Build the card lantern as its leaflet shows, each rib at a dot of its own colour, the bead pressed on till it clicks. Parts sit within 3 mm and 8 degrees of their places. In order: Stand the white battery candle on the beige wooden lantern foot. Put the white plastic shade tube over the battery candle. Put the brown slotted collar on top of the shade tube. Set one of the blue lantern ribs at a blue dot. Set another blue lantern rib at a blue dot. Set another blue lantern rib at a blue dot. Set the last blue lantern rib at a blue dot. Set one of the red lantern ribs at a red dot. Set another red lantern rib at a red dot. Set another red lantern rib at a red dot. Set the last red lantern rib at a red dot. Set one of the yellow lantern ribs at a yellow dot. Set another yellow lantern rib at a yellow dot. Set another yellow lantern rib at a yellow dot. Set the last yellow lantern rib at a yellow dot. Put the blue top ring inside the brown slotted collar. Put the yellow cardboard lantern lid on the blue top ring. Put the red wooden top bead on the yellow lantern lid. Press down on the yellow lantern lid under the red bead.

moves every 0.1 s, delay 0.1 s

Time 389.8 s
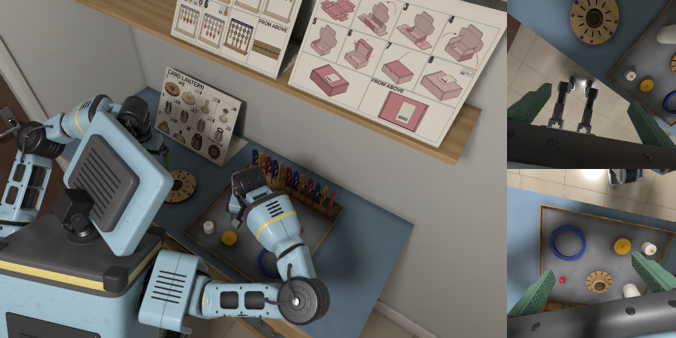C550 R498731387499600499402500521110e527690317 L418710431501600500598499479110e346681430

hold
R500498500 L500498500
R500492500e503499502 L500492499e503502503
R500485499e504494503 L500484499e505499504
R500479500501500500500e503487501 L500478500e505493502
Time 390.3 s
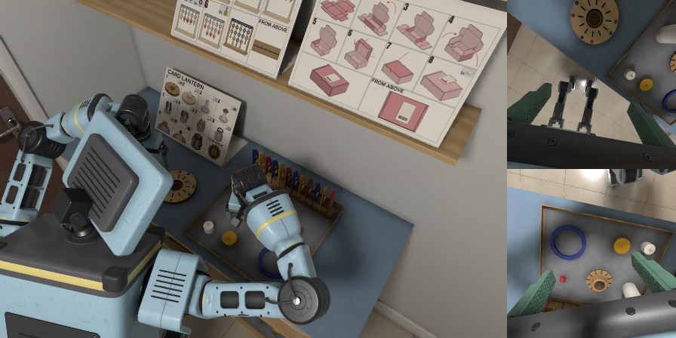C550 R498727386499600500402500521110e528689318 L418706431501600500598499479110e347680430

R500475500e500481500 L500474499501500500500e505488500
R500475499e499478500 L500475499e504485498
R500477499e499478500 L500478500e503484498
R500480500e499478499 L500480500e502484498
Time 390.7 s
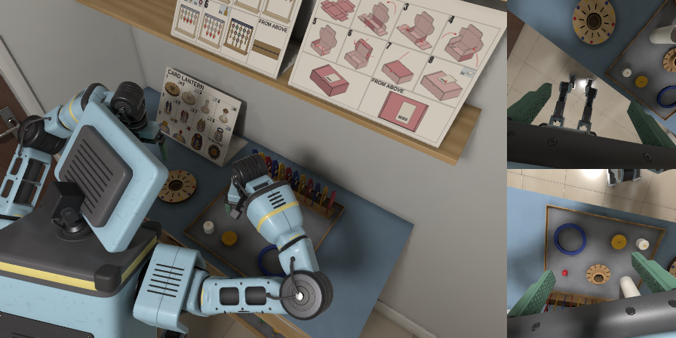C550 R498717386499600500402499521110e528680318 L418695431501600501598499479110e349674430

R500480501e499478499 L500479499e501483498
R499478500e499476499 L500478499e502482497
R499477499e498474498 L500477500e501481496
R500479500e498475497 L500479500e500481496
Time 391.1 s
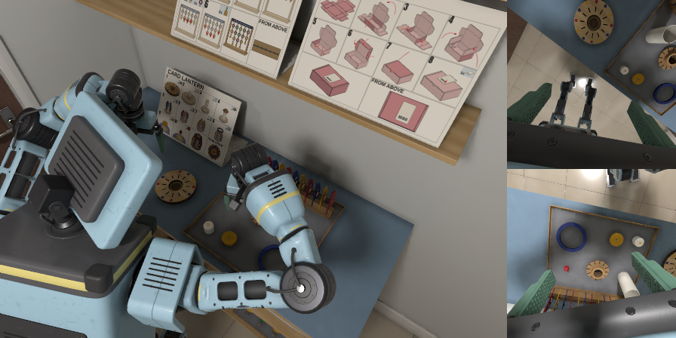C550 R498707386499600500402499521110e527669317 L418685431501600501598499479110e350666428

R500481500501500500500e498476497 L500481500e500482496
R500480500e498474497 L500480500e501482495
R500481501500500500500e497471498 L500482501e500482495
R500487501499500500500e498472499 L501489502e499485495
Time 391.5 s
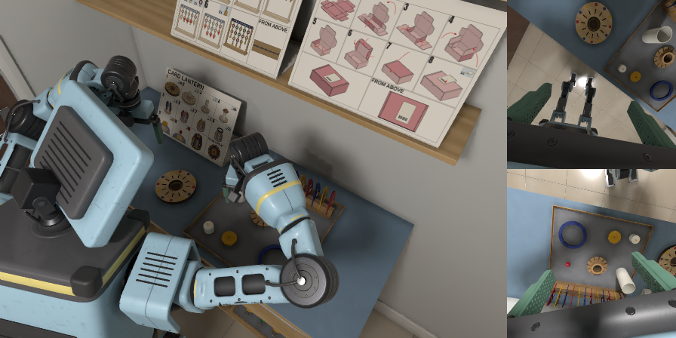C550 R498698386499600501402499521110e526658316 L418676431501600501598499479110e350658426

R500496502 L501498503499500500500e500495498
R501501501499500500500 L500502502e500502501
L500503501
R500497500
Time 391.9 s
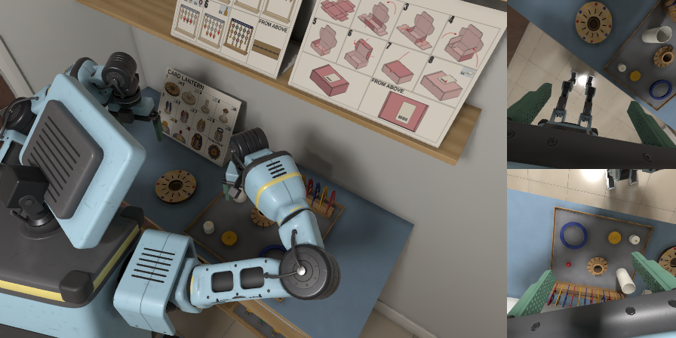C550 R498698387499600499402500521110e526654316 L418677432501600500598499479110e350657426

hold
hold
hold
R501501500500501500500
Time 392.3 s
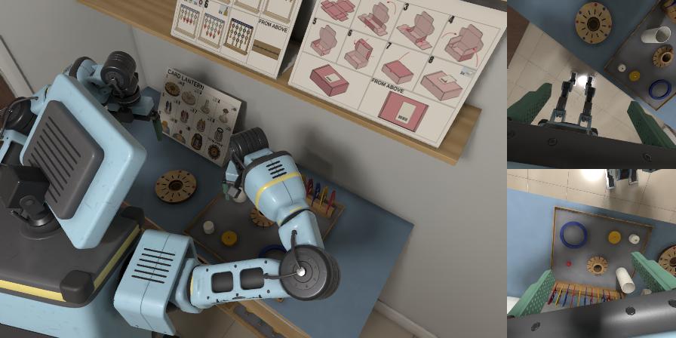C550 R498698387499600499402500521110e526654316 L418676431501600500598499479110e350657426

R502502499500504501500
R503503498501507502500
R504504497501509502500
R505506497501511502500e503508493
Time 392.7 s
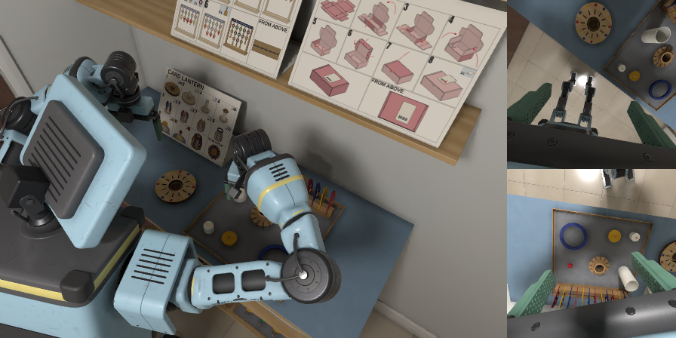C550 R499699386497600500405497530110e527657315 L418676431501600500598499479110e350657426

R505507497501513503500e503509492
R504509497501515504500e504514492
R504511497500517505500e505518493
R503512498500518506500e505520493
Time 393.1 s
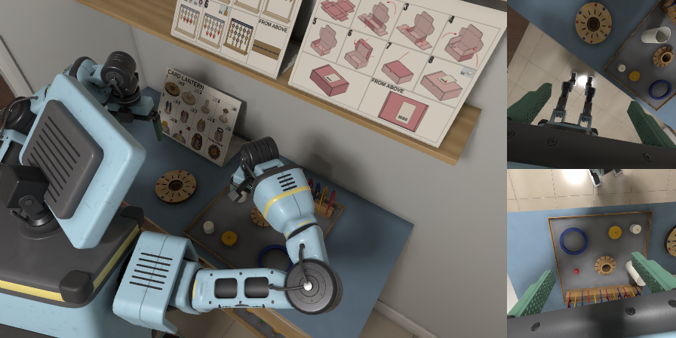C550 R501703385492600502414492551110e529663312 L418676431501600500598499479110e350657426

R502514499500519506500e505521494
R499516500500520506500e506525496
R496516501499521507500
R494518503498521508500e505526502
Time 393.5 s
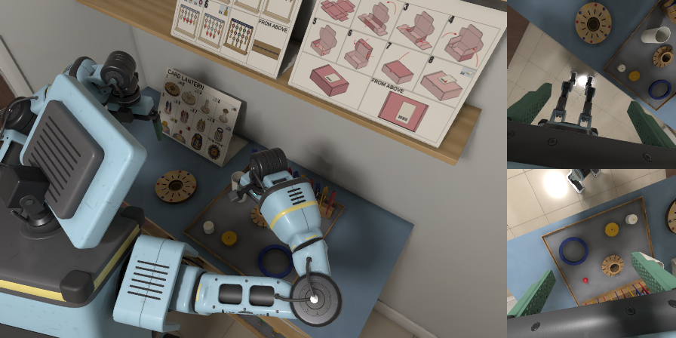C550 R500710385483598505435485574110e531673310 L418676431501600500598499479110e350657426

R491519506497521508500e505527506
R487518508496520508500e505527510
R483517509495519508500e504528513
R480516511495519507500e504526518
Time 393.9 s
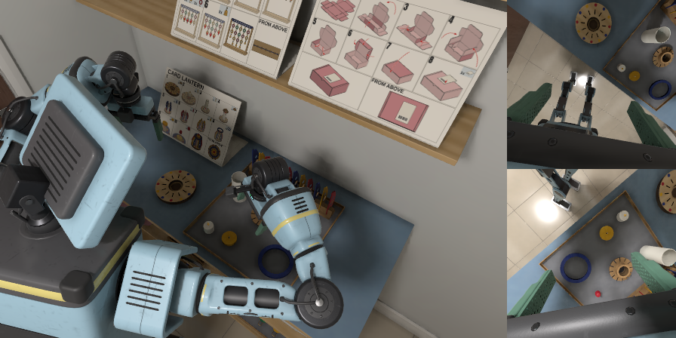C550 R494718388473596506462483591110e534685314 L418676431501600500598499479110e350657426

R478516513494518507500e503523519
R475512514494517506500e501519525
R472512514493516504500e501517527
R471510514493515503500e500513528
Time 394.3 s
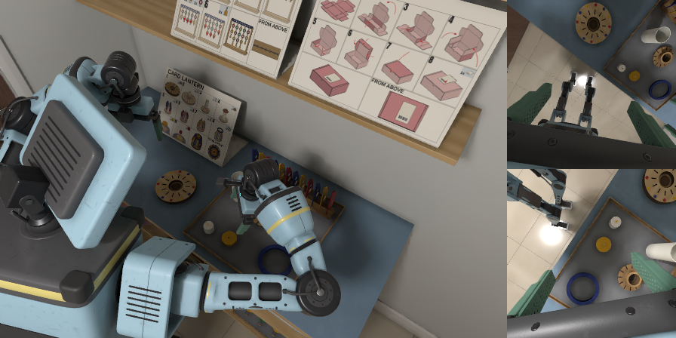C550 R483724394467594504488491599110e534694325 L418676431501600500598499479110e350657426

R470508513493515502500e498509531
R470507512493514500500e497506533
R471506511493513499500e496501533
R472505509493512497500e495497533
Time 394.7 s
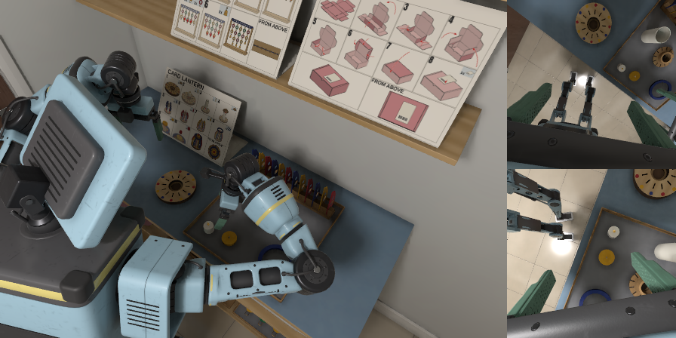C550 R470727399468595501509502600110e533697339 L418676431501600500598499479110e350657426

R474504508494512496500e494494532
R476503507495512495500e493490530
R479503505496511494500e492488528
R482502504497511493500e492486525
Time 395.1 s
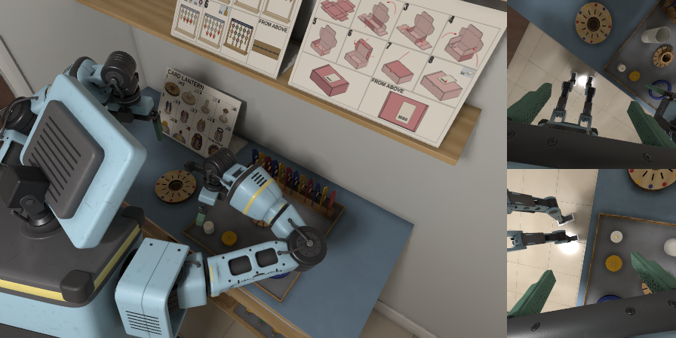C550 R460729402476597498527508596110e530693352 L418676431501600500598499479110e350657426

R485503503497511493500e492485523
R488502503498510492500e491484522
R490502502499509492500e491483519
R492501501500509493500e492484515
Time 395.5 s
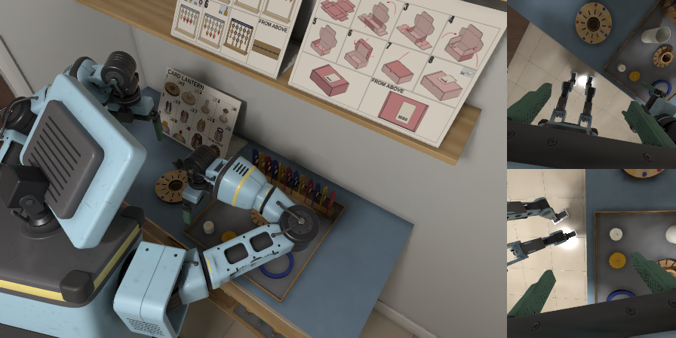C550 R454730403488599498542507590110e526686362 L418676431501600500598499479110e350656426

R494501501500508494500e493487513
R496501501500507494500e494487511
R498501501500506495500e493487509
R499501501500504496500
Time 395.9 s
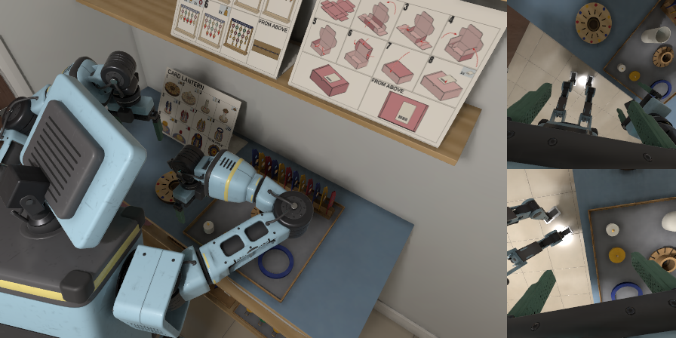C550 R453730403497600499553502585110e523680367 L418676431501600500598499479110e350657426

R499501500500503497500
R499500500501502498500e497494503
R500500500501501499500
hold
